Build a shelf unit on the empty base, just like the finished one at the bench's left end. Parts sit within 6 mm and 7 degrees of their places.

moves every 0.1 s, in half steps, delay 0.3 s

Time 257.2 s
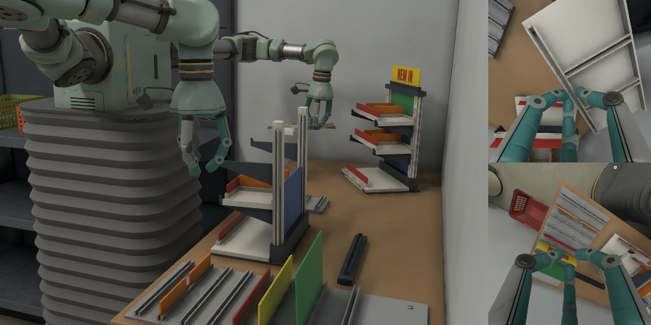C513 R481549467501600497536502593021t500481647i516510646m484509646e418475438 L560564666493600504436492577005t500517646i506495646m496495647e501504696

L440412436496548498500
L440416432496548498500
L440420430496548498500
L441424428496550498500
L441430428496550498500
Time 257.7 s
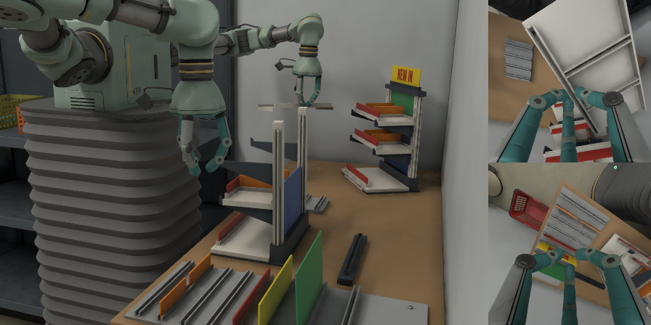C513 R481549467501600497536502593021t500481647i516510646m484509646e418475438 L548545653496600502467497594005t500517646i506495646m496495647e499500698

L441436426499548496500
L441442424499548496500e528464471
L441446422499548496500
L443450422498550498500
L443454422498550498500
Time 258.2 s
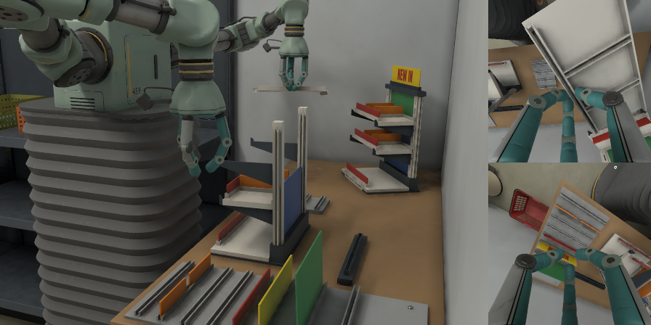C513 R481549467501600497536502593021t500481647i516510646m484509646e418475438 L538532640499600501498499600005t500517646i506495646m496495647e502495695

L445460422501548496500
L448466421499548496500
L450470421501548494500
L452476421501550496500
L454482421501550494500
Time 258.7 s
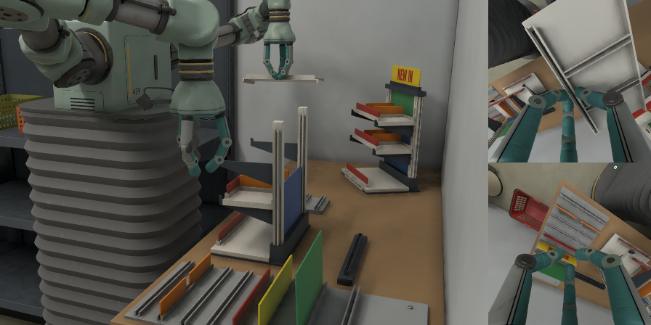C513 R481549467501600497536502593021t500481647i516510646m484509646e418475438 L527522624502600500532500595005t500517646i506495646m496495647e508488688

L456486422501550496500
L456492422501548496500
L458498422501548496500
L460506422501548494500
L463512423501548494500
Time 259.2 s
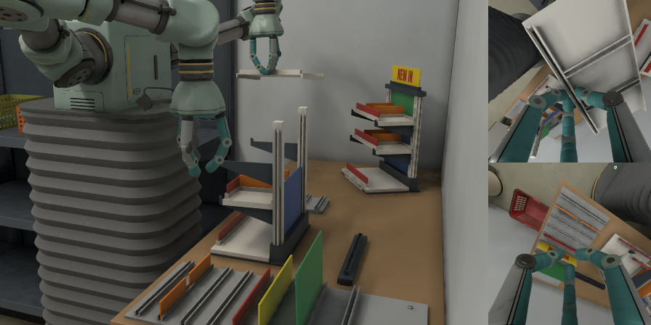C513 R481549467501600497536502593021t500481647i516510646m484509646e417475438 L517518606506600499566497575005t500517646i506495646m496495647e519481671

L464518421503548494500
L466524421503550494500
L466530419503550494500
L468538419503550494500
L470544418503548494500
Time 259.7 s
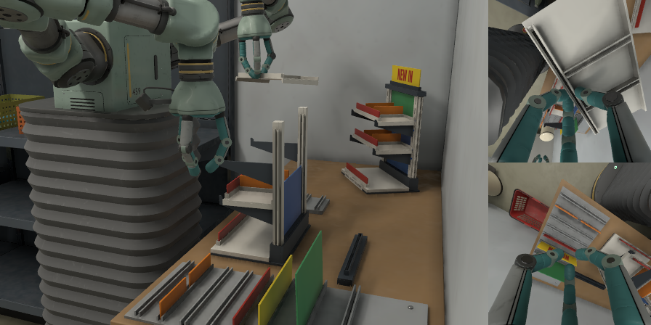C513 R481549466502600497536502593021t500481647i516510646m484509646e417475438 L509520589509600498587493548005t500517646i506495646m496495647e527479652

L470550418503548492500
L470556418503548492500
L470560416503548492500
L472566416503548494500
L473568414503548494500
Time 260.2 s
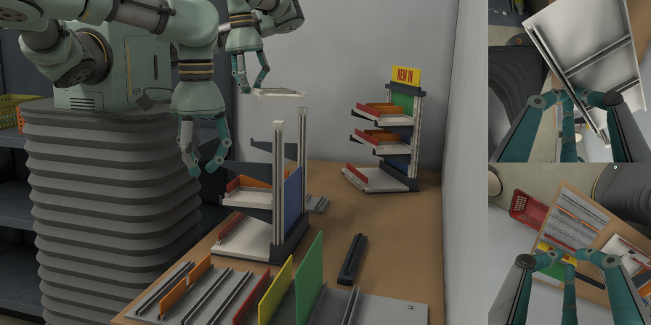C513 R480549466502600497536502593021t500481647i516510646m484509646e417475438 L504528573512599497598489518005t500517646i506495646m496495647e532480635

L474570418503548492500
L474566420503544492500
L478556435503538494500
L484542450502528496500
L490526470501518496500
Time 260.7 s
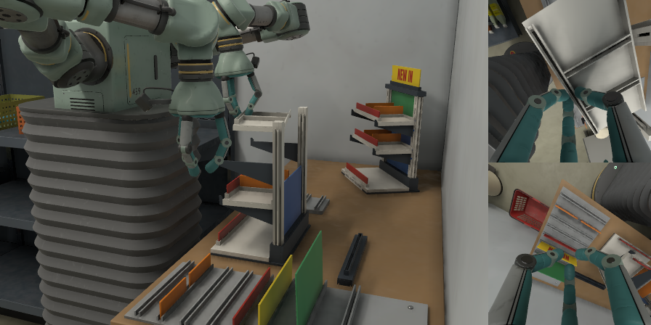C513 R480549466502600497536502593021t500481647i516510646m484509646e417475438 L498544553515599495597484480005t500517646i506495646m496495647e533487609

hold
hold
hold
hold
hold
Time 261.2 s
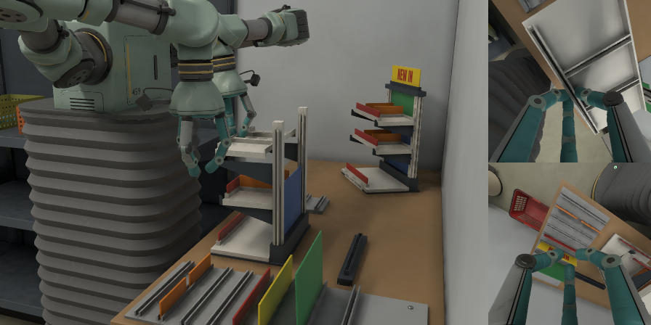C513 R480549466502600497536502593021t500481647i516510646m484509646e417475438 L495551545517598494592482464005t500517646i506495646m496495647e531489601

hold
hold
hold
hold
L499496506
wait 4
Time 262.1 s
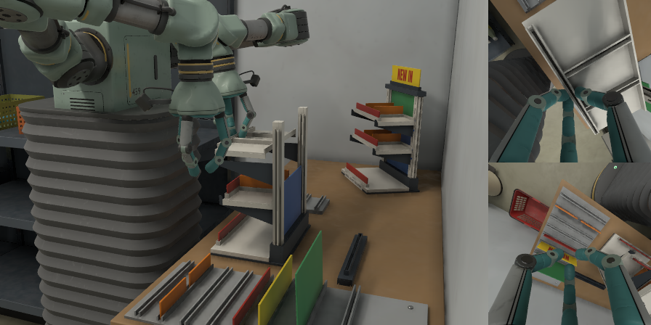C513 R480549466502600497536502593021t500481647i516510646m484509646e417475438 L495551545517598494592482464005t500517646i506495646m496495647e531489601

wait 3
L498498504498498500500
L498500504498496500500
L506506501
L514512498498496498500
L517516496
L515518496
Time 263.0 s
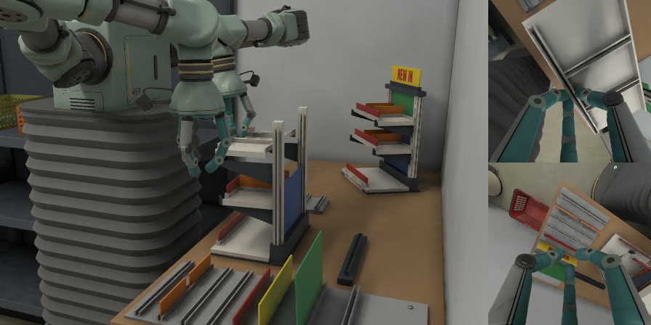C513 R480549466502600497536502593021t500481647i516510646m484509646e417475438 L495551545517598493592482465005t500517646i506495646m496495647e532490601

L508518499
L504518501
L502514502
L502510500
L502506500
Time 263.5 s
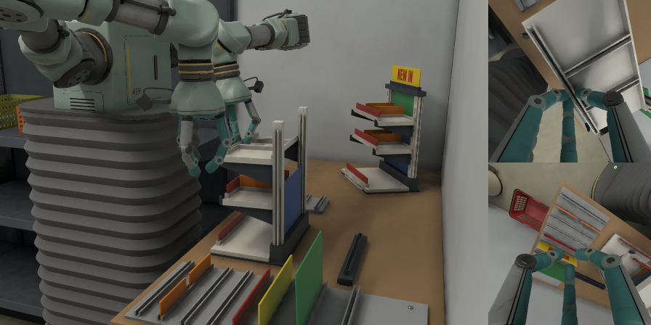C513 R480549466502600497536502593021t500481647i516510646m484509646e417475438 L498556544517598493592481467005t500517646i506495646m496495647e532493602

hold
hold
hold
hold
hold
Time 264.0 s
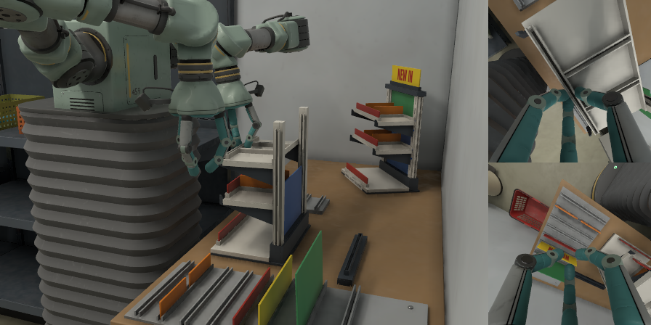C513 R480549466502600497536502593021t500481647i516510646m484509646e417475438 L499557544518598493592481467005t500517646i506495646m496495647e532494602

hold
Rt500493500i506503501m493504501 Lt500489495i485509490m515510490
Lt500499500i499500500m501500500
Lt500502500i501499500m499499500
Ri503502500 L501502504500500500500t500503500i502499500m498499500
Lt500504499i503499499m497499499
Lt500508500i510495500m489495500
L500500502t500512501i514494500m480492500
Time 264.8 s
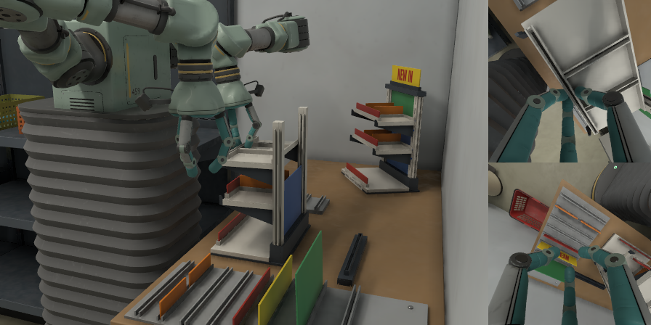C513 R480549466502600497536502593035t500474647i522512647m478513647e418475438 L499557544518598493592481467009t500518646i508493647m495493647e532494602

Lt500508501i515494500m478492500
Li509497500m486495500
Li503499500m497499500
R500498502500498500500 L496492503m502502500
R506500501500492500500 L495484505t500499500m503502500
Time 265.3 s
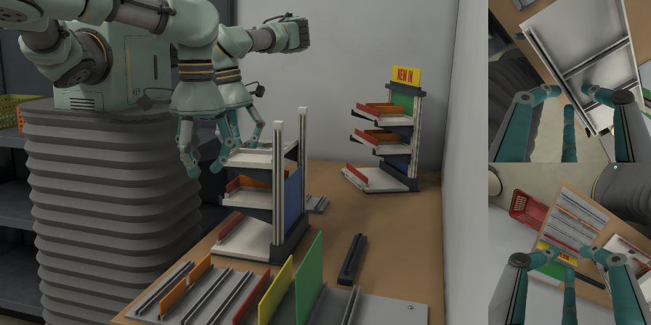C513 R481549466502600497536502593036t500474647i523513647m477513647e418475438 L499558544518598493592481467038t500530646i521487646m477486646e533494602

R514504498500484500500e517516496 L495470507t500497500
R525510495500474500500e527520497 L496454514t500496500
R535516492500464500500 L504450529
R542520489498458500500 L518456551
R548522488498454500500 L536474579
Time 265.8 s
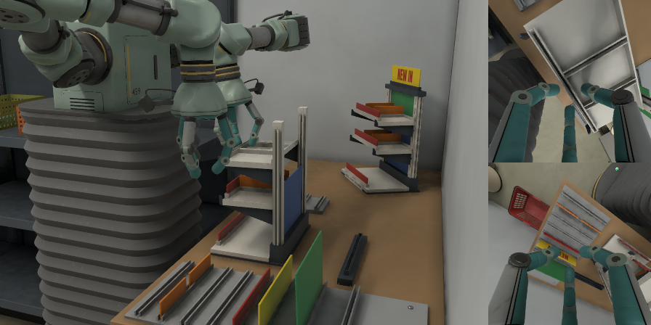C513 R482550466502600498529502596036t500474647i523513647m477513647e419477438 L498554544518598493592481467037t500528647i523487646m477487646e532491602

R550522488498452500500 L555490604
R550522488498452500500 L567506619
R548522488498452498500 L573514626
R546522488498452498500 L572520628
R546522486498452498500 L570524628
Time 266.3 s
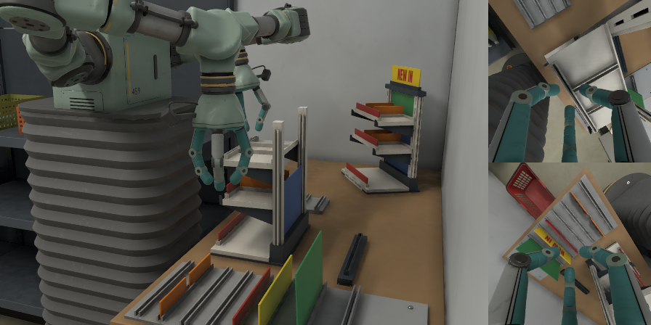C513 R492555463502600498497502600036t500474647i523513647m477513647e427478439 L506549560517598493592481467036t500526647i523487646m477487646e534488622

R548522486498450500500 L568530628
R548522486498450500500 L568534628
R548522486498452500500 L569538626
R548522486498452500500 L569542624
R548522486498452498500 L565544619
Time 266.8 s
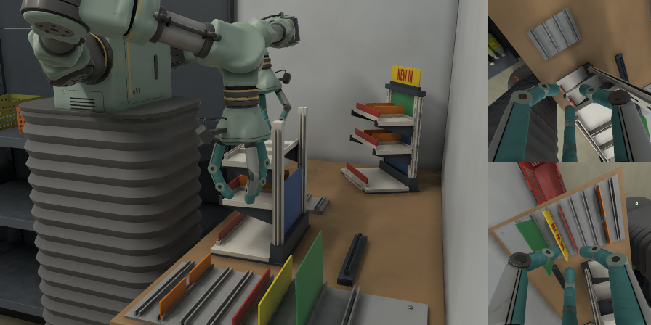C513 R503560460503600498463503593036t500474647i523513647m477513647e436481441 L521555586517598493592481467036t500526647i523487646m477487646e529493658

R548524486498452500500 L562546613e430528604
R548524486498452498500 L555540594
R548522486498452500500 L542530570
R546522484498450498500 L525516543
R546522484498450500500
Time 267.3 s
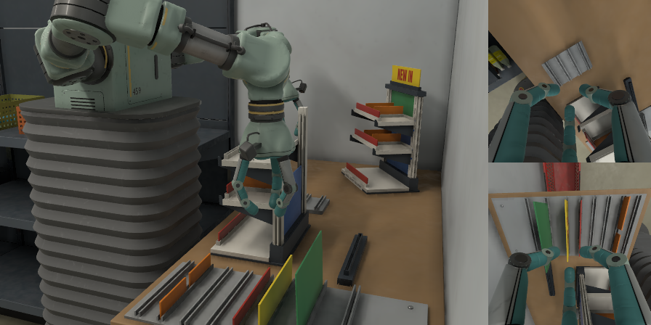C513 R512565457504600498436504577036t500474647i523513647m477513647e443483443 L534563608517598493593482467036t500526647i523487646m477487646e517499680

R544524483496452498500
R542520485496456499500
R536518488498464498500
R527512493498472500500
R515506496500482498500
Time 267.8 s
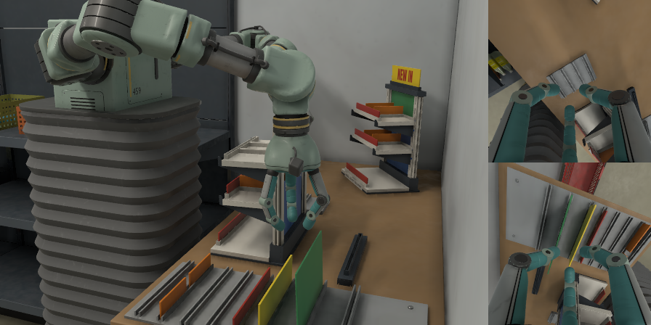C513 R523571453505600498412505547036t500474647i523513647m477513647e453488448 L539567615517598493592481467036t500526647i523487646m477487646e511501687

hold
hold
hold
R498498500 L498498500
hold
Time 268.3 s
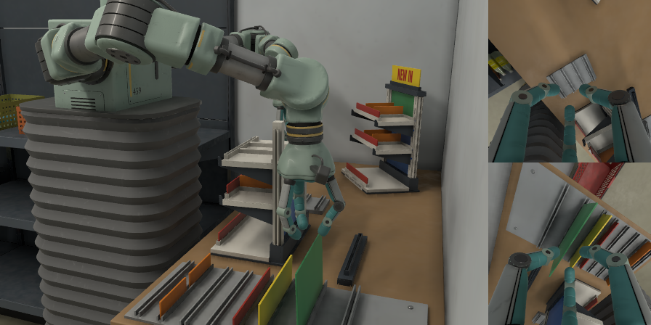C513 R527573452506600498407506535036t500474647i523513647m477513647e457490449 L539567615517598493592481467036t500526647i523487646m477487646e511501687

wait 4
L496496498
hold
hold
L496498498
hold
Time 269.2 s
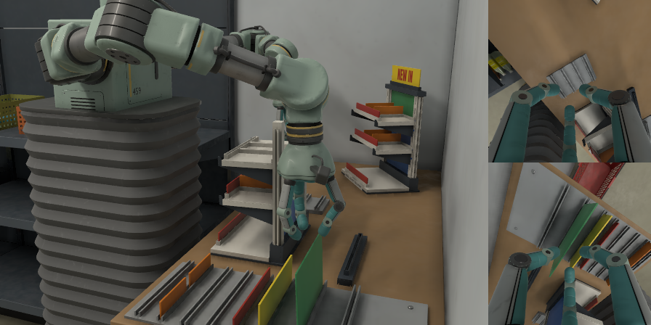C513 R527573452506600498407506535036t500474647i523513647m477513647e456491449 L539567615517598493592481467036t500526647i523487646m477487646e511501687

L496498499
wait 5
R498506500t500505500i495497500m505497500
R498516500498500500500
R498532500t500505500i495497500m506497500
R498544500498502500500t500505500i495497500m506497500
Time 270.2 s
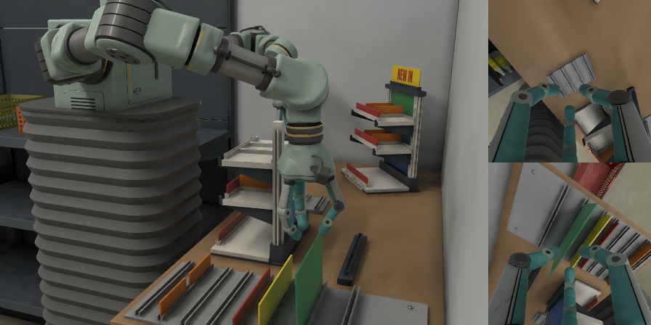C513 R527573452506600498407506535036t500474647i523513647m478513647e456491449 L538567615517598493592481467036t500526647i523487646m477487646e511501687

R498548500t500505500i495497500m506497500
R500546500t500505500i495497500m506497500
R500534500500500500500t500505500i495497499m506496499
R500524500t500505500i495497499m506496499
Rt500505500i495497500m505497500
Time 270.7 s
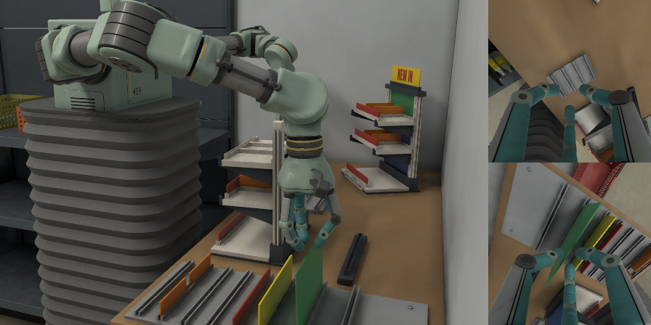C513 R527579452506600497407506536020t500482647i516509647m485509647e458495450 L538567615517598493592481467036t500526647i523487646m477487646e511501687

Rt500505500i496497500m505497500
Rt500501500i496497500m505497500
Rt500502499i498499499m502498499
Rt500510495i488493493m512492492
Rt500519489i479488484m521487483
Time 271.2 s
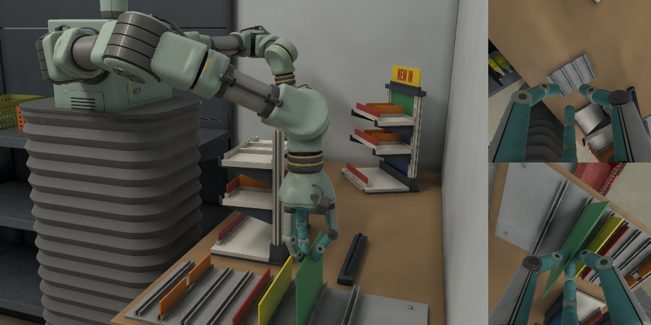C513 R528585452506600498407506536005t500488647i509505647m493505648e459498450 L538567615517598493592481467036t500526647i523487646m477487646e511501687

Rt500524485i474484478m527483476
Ri474485478
R496488501
R496478501
R494458501e499470504
R494442503e498462504
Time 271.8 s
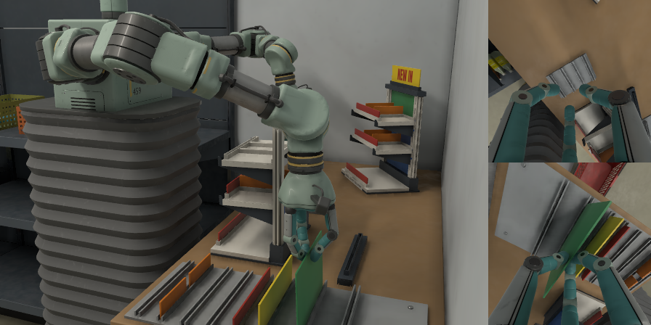C513 R528585452506600498407506536000t500490646i506504645m495504646e459498450 L538567615517598493592481467036t500526647i523487646m477487646e511501687

R495424511
R495414526
R498410548498500502500
R499408570
R503408591498500504500
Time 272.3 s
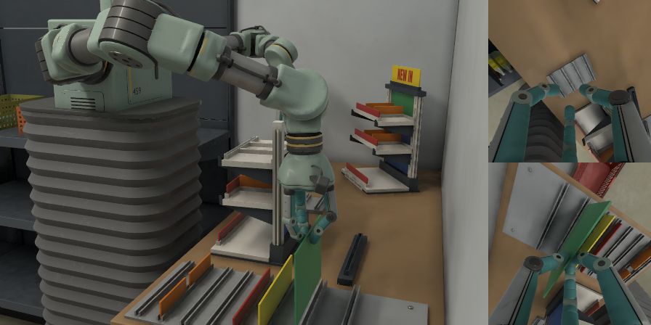C513 R527573454506600497407506536000t500491646i506504645m495504646e457490450 L538567615517598493592481467036t500526647i523487646m477487646e511501687

R505408603
R506408610498500504500
R506410612
R506408610498500504500
R506406608
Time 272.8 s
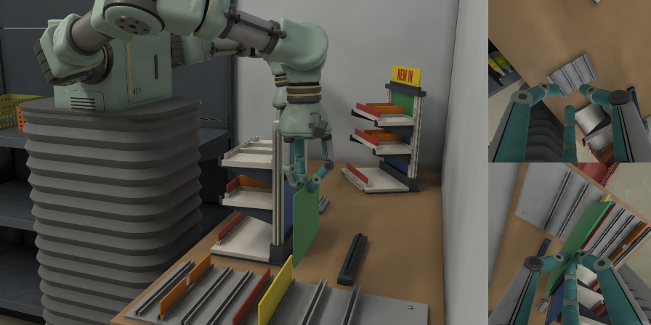C513 R528557469504600496407506536000t500491646i506504645m495504646e459479454 L538567615517598493592481467036t500526647i523487646m477487646e511501687

R507402604499502504500
R505398599
R504396597498500504500
R500394595
R498394596498500504500m526484477
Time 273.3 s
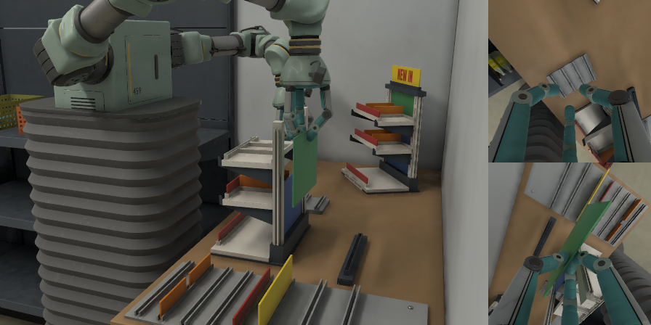C513 R530538491502600494407504536000t500491646i506504645m495504646e464467465 L538567615517598493592481467036t500526647i523487646m477487646e511501687

R494396598
R491402604498500504500
R489410605
R484424607498500502500
R483436601498500502500
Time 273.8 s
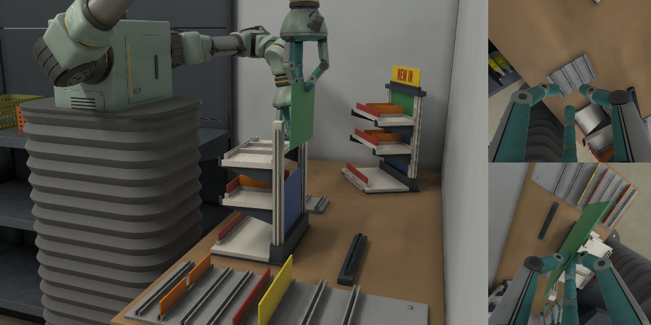C513 R530515514500600493407502536000t500491646i506504645m495504646e468452484 L538567615517598493592481467036t500526647i523487646m477487646e511501687

R484454581
R489468557
R492482529
R495492511
hold
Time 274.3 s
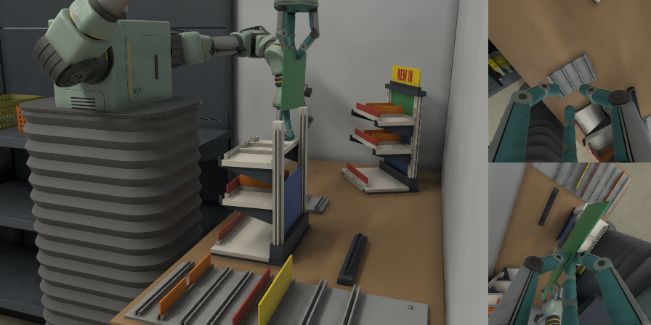C513 R528503532498600491407502536000t500491646i506504645m495504646e469446498 L538567615517598493592481467036t500526647i523487646m477487646e511501687

R496498499
hold
hold
hold
hold
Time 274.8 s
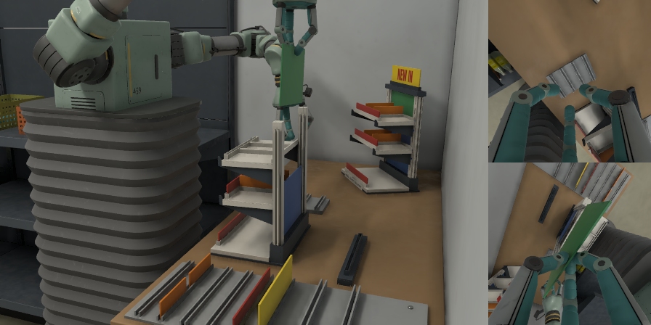C513 R528502535498600491407502536000t500491646i506504645m495504646e469445501 L538567615517598493592481467036t500526647i523487646m477487646e511501687

hold
hold
hold
R494498497
hold
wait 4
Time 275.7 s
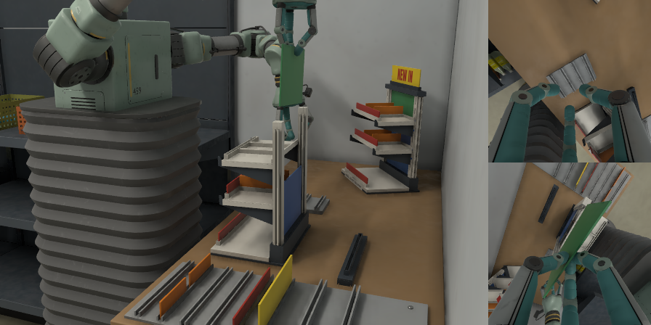C513 R527502535498600491407502536000t500491646i506504645m495504646e469445500 L538567615517598493592481467036t500526647i523487646m477487646e511501687

hold
R496506498498500500500
R494516497498500498500
R494524497
R496526499
R498518504
R499510506
R498504502504500497500
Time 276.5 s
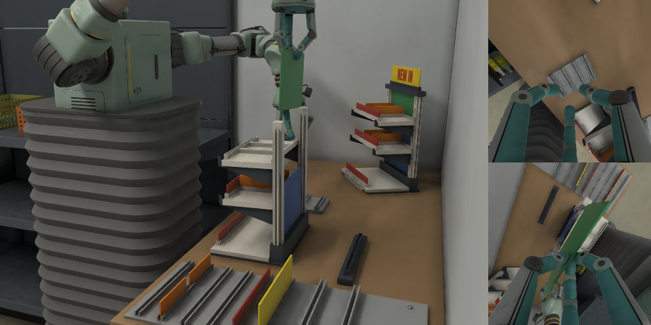C513 R527505534499600490407503536000t500491646i506504645m495504646e470445500 L538567615517598493592481467036t500526647i523487646m477487646e511501687

R495504495509500495500
R492506487511500495500
R492508485513500496500
R492510485510500497500
R493510489508500497500
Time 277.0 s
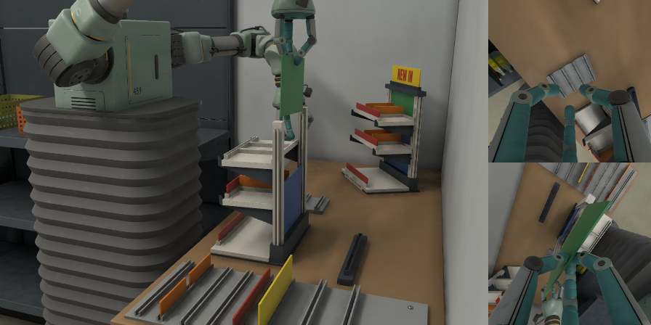C513 R528507535501600493407503536000t500491646i506504645m495504646e470447498 L538567615517598493592481467036t500526647i523487646m477487646e511501687

R493514491e500508486
R495516493
R495520495
R496518498
R496512498
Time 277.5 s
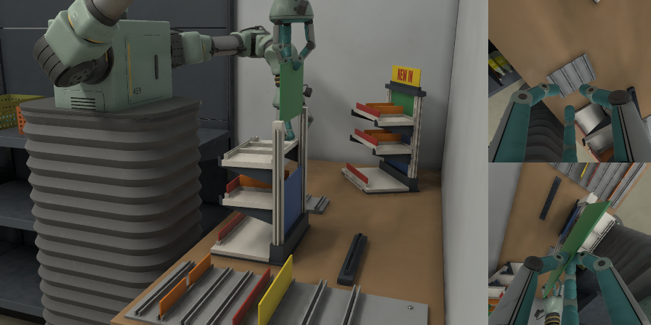C513 R527510533502600499407503536000t500491646i506504645m495504646e469449491 L538567615517598493592481467036t500526647i523487646m477487646e511501687

hold
hold
hold
hold
hold
hold
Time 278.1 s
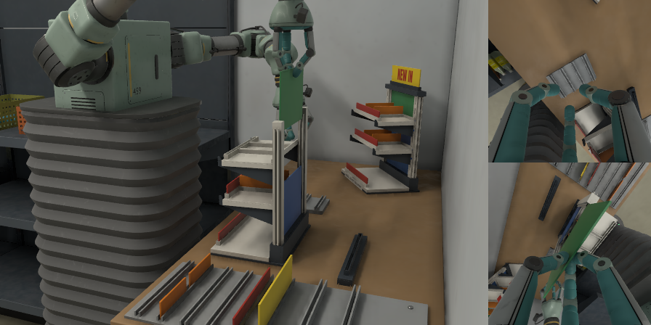C513 R527513532502600499407503536000t500491646i506504645m495504646e469450489 L538567615517598493592481467036t500526647i523487646m477487646e511501687

hold
hold
R496498499
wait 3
R496518498
R496538498
R498562498
R498572498
R498578498
R498580498
R496580499
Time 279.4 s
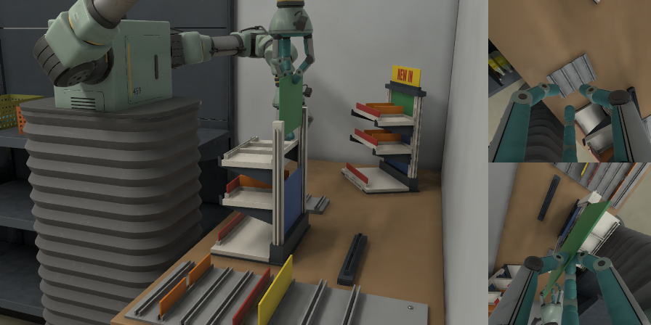C513 R527518532502600499407503536000t500491646i506504645m495504646e471453488 L538567615517598493592481467036t500526647i523487646m477487646e511501687

R496578499
R496564499
R498548500
R498528498
R498516500
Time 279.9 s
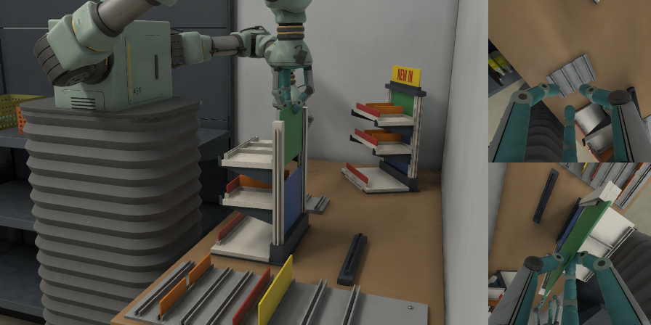C513 R527537532502600499407503536000t500491646i506504645m495504646e476463485 L538567615517598493592481467036t500526647i523487646m477487646e511501687

hold
hold
R496498498
hold
hold
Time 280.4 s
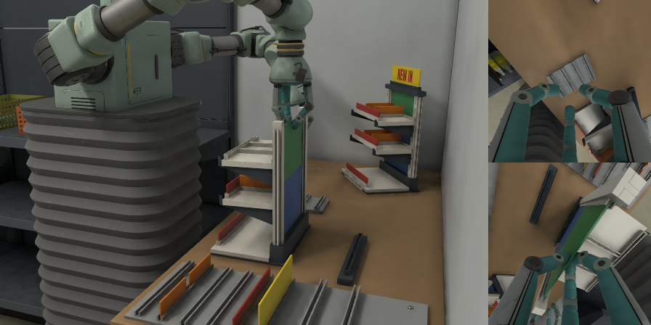C513 R527543532502600499407503536000t500491646i506504645m495504646e477465485 L538567615517598493592481467036t500526647i523487646m477487646e511501687

hold
hold
hold
hold
hold
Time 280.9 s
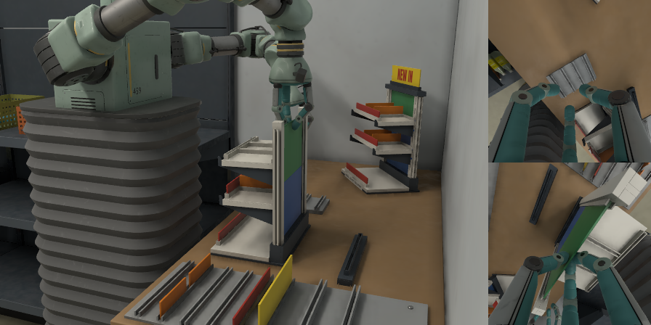C513 R527543532502600499407503536000t500491646i506504645m495504646e477465484 L538567615517598493592481467036t500526647i523487646m477487646e511501687

hold
Rt500516491i481489486m520488485
Rt500505498i494496497m506496497
Rt500499500i501500500m499500500
Rt500498500i502501500m498501500
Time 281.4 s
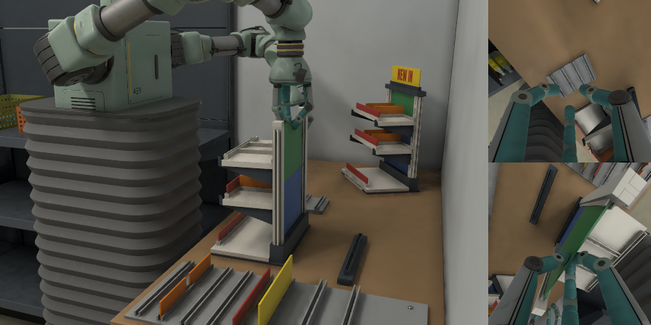C513 R527543532502600499407503536000t500491646i506504645m495504646e477465484 L538567615517598493592481467036t500526647i523487646m477487646e511501687

Rt500497499i503501499m497501499
Rt500496499i504502499m496502499
Rt500486500i512506501m485507500
Ri515508501m481509500
Ri511506501m486507500
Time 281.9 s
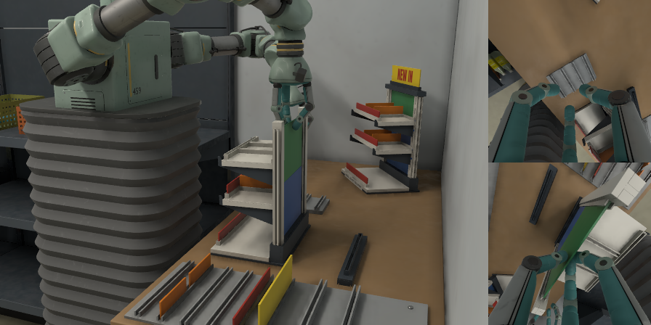C513 R527543532502600499407503536005t500488646i508506646m493506646e477465484 L538567615517598493592481467036t500526647i523487646m477487646e511501687

Rt500497500m494503500
R496496499
R496488499
R496478499
R496458498500498498500m501499500
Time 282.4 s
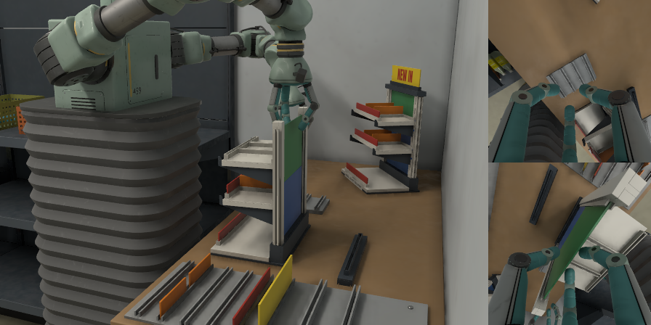C513 R527543532502600499407503536036t500474646i522513646m476514646e477465484 L538567615517598493592481467036t500526647i523487646m477487646e511501687

R495446495500494498500
R489442489500486500500
R486450482500476500500
R483464472498466500500
R482474465498458498500
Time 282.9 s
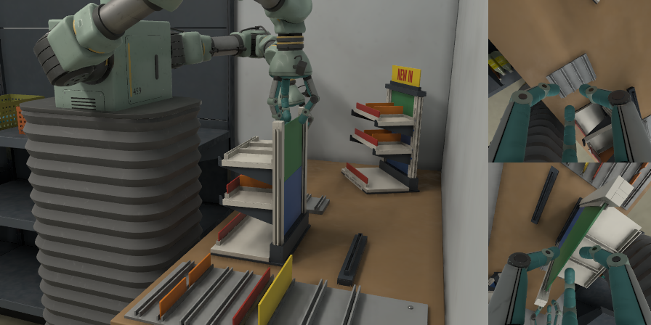C513 R527536532503600499406503534036t500474646i522513646m477513646e475461484 L538567615517598493592481467036t500526647i523487646m477487646e511501687

R481482459496452498500
R479486459498450498500
R479486459496450499500
R479486459498450500500
R479488459496450499500
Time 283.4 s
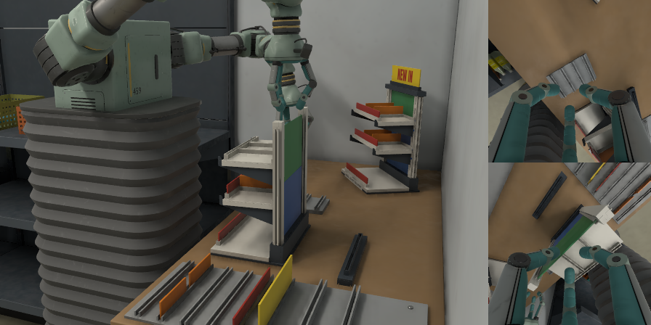C513 R524530526504600498400504509036t500474646i522513646m478513646e470458479 L538567615517598493592481467036t500526647i523487646m477487646e511501687

R479490457498450500500
R479490459496450499500
R479490457496452499500
R479492457496450498500
R479496457496450499500
